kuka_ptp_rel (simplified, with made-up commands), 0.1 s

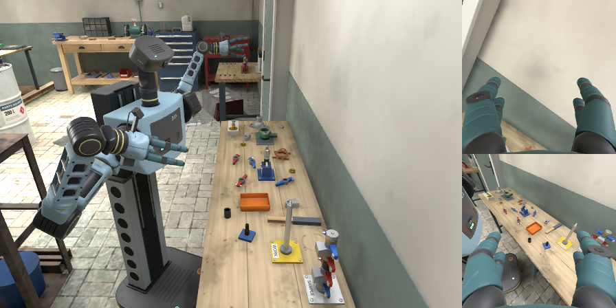R joints 2 67 54 118 -45 96 -119, 320 -297 411, 33 82 -47, 94 -33 8, 112, tips 19 -66 131, 19 66 131, -19 66 131, -19 -66 131. L joints -65 42 129 92 105 -63 102, 129 736 508, 86 50 -2, 42 -69 59, 112, tips 19 66 131, 19 -66 131, -19 -66 131, -19 66 131. Torso joints 652. Base. Camera 796 -925 800, -36 81 -46, 91 41 -1

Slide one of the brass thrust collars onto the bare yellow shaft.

R: PTP_REL {A1 -0.02, A2 -0.17, A3 0.13, A4 0.10, A5 -0.03, A6 0.11, A7 0.05}
L: PTP_REL {A1 -0.29, A2 0.37, A3 -0.98, A4 0.28, A5 -5.58, A6 -3.15, A7 -0.73}
